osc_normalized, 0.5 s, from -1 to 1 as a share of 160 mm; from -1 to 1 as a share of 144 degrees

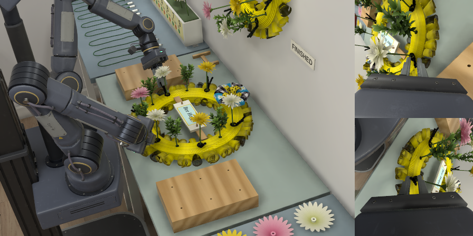R 273 -149 79, 34 60 -73, 58 48 66, 19. L 409 140 78, 4 -66 -75, -42 67 -61, 17. Base. Camera 59 -1426 1136, 19 77 -61, 94 -31 -10

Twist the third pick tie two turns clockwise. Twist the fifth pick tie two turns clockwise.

[0.000, -0.003, 0.001, 0.146, 0.264, -0.321, 0.65, 0.001, 0.000, -0.004, 0.015, -0.285, -0.321, 0.70, 0.000, 0.000, 0.000]
